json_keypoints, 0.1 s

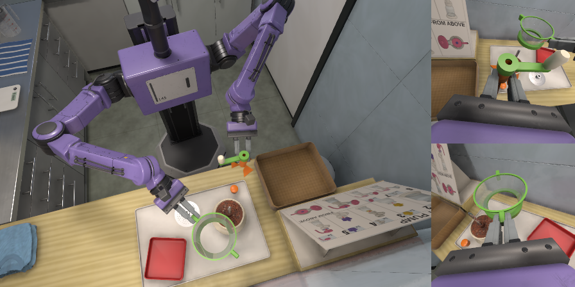R 661 -87 202, 74 41 -53, 49 -87 0, 11. L 544 129 230, 76 -24 -60, -31 -95 0, 23. Base. Camera 823 -46 950, -45 13 -88, 35 94 -4
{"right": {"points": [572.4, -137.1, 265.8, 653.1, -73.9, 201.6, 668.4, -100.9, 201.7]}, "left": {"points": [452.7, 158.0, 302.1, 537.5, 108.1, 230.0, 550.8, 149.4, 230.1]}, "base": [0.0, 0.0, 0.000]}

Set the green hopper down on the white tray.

{"right": {"points": [563.7, -129.9, 225.7, 657.9, -89.8, 162.4, 663.9, -108.9, 162.4]}, "left": {"points": [452.5, 158.3, 302.2, 540.9, 119.4, 230.2, 547.1, 138.6, 230.3]}}
